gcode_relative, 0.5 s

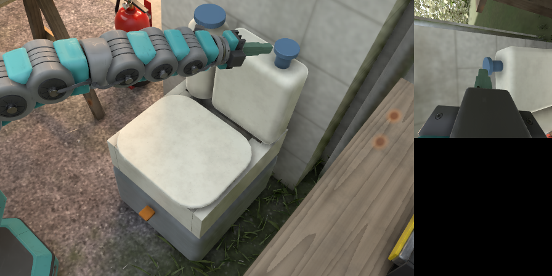R 858 344 798, 87 38 -31, -28 -12 -95, 0. Camera 614 -363 1447, 10 56 -82, 99 -7 7

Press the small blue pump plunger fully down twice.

G91 G1 X61.5 Y46.0 Z-29.5 A0.8 B-1.8 C0.3 S0.0
